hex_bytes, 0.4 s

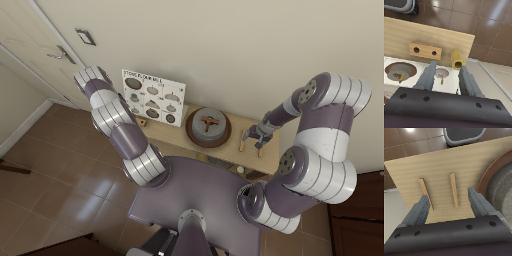R 332 710 295, 0 100 1, -96 0 29, 83. L -439 738 513, 1 100 -1, -95 1 30, 50. Base. Head 17 62. Camera 867, 0 89 47, 100 0 0

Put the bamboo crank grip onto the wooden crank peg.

8018008008008008001D781290B83D800800800787800800800800800
